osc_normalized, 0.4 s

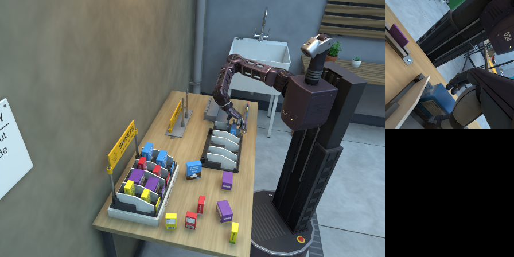R 321 -160 94, 11 22 -97, -87 49 1, 48, tips 13 9 104, 20 69 105, 5 70 105, -8 34 55, -18 33 50. Base. Camera 937 942 965, -26 -77 -58, -95 30 4

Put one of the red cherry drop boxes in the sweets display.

[0.186, 0.006, 0.266, -0.011, -0.001, -0.098, -0.19, 0.000, 0.000, 0.000, 0.000, 0.000, 0.000, 0.000, 0.000, 0.000, 0.000, 0.000, 0.000, 0.000, 0.000, 0.000, 0.000, 0.000, 0.000]
